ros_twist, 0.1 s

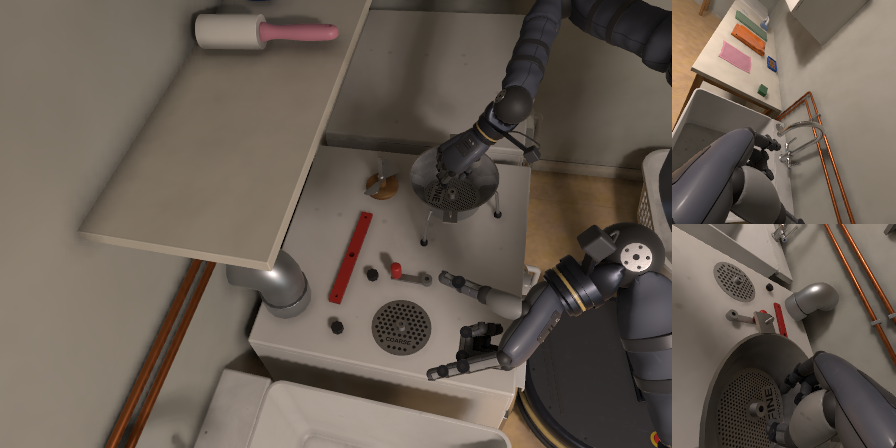R 502 -176 976, 14 -20 -97, 84 54 1, 20, tips 15 22 124, 15 72 126, 6 44 74, -10 41 64, -22 40 59. L 559 329 1312, 94 -23 -27, -15 -95 29, 72, tips 15 12 123, 15 -106 124, 6 -44 74, -10 -40 66, -21 -39 60. Base. Camera 591 599 1915, 15 -57 -81, -99 -7 -13

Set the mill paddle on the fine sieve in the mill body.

right_twist: {linear: {x: 0.021, y: -0.013, z: 0.058}, angular: {x: 0.35, y: 0.03, z: -0.26}}
right_gripper: {position: 0.014}
right_thumb: {thumb_x: 0.000, thumb_y: 0.000, thumb_z: 0.000}
right_index: {index_x: 0.000, index_y: 0.000, index_z: 0.000}
right_middle: {middle_x: 0.000, middle_y: 0.000, middle_z: 0.000}
right_ring: {ring_x: 0.000, ring_y: 0.000, ring_z: 0.000}
right_little: {little_x: 0.000, little_y: 0.000, little_z: 0.000}
left_twist: {linear: {x: 0.000, y: 0.000, z: 0.000}, angular: {x: 0.00, y: 0.00, z: 0.00}}
left_gripper: {position: 0.072}
left_thumb: {thumb_x: 0.000, thumb_y: 0.000, thumb_z: 0.000}
left_index: {index_x: 0.000, index_y: 0.000, index_z: 0.000}
left_middle: {middle_x: 0.000, middle_y: 0.000, middle_z: 0.000}
left_ring: {ring_x: 0.000, ring_y: 0.000, ring_z: 0.000}
left_little: {little_x: 0.000, little_y: 0.000, little_z: 0.000}
cmd_vel: {linear: {x: 0.000, y: 0.000}, angular: {z: 0.00}}
